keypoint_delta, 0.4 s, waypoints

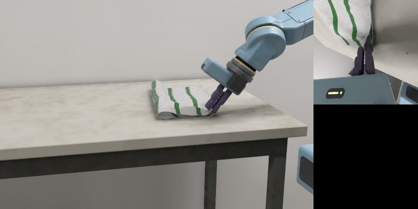R 133 314 1168, -58 81 -5, 81 59 8, 4. Camera 1188, 0 26 97, 100 -1 0

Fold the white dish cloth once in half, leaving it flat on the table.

R500500500490493499509507501
